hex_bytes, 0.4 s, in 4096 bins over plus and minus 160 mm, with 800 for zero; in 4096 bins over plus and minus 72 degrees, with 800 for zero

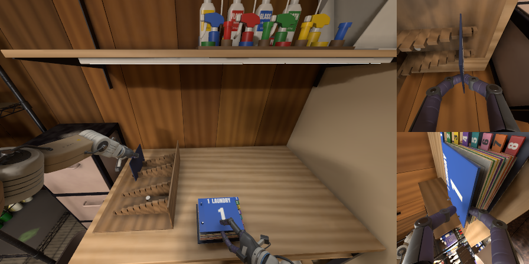R 96 588 234, -52 50 70, 6 83 -55, 22, tips 0 -21 146, 0 18 146. L -368 518 558, -2 79 61, -100 0 -4, 0, tips 0 7 145, 0 -7 146. Base. Head -2 32. Camera 1502, 0 53 85, 100 0 0

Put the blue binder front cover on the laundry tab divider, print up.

82D81376A800800800CB8800800800800812804801808803800800800FFF80080E801800800800800800800800800
